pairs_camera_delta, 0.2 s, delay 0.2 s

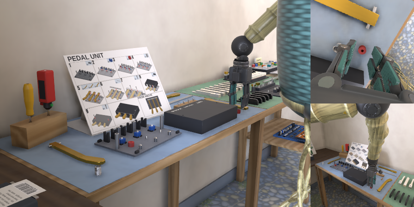R 350 -7 1535, 0 97 25, 81 15 -57, 39. Camera 432, 0 -97 -26

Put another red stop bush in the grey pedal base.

position x=-1 y=+24 z=+5 rotation rx=+0.4 ry=+0.0 rz=+0.0 grip=-9
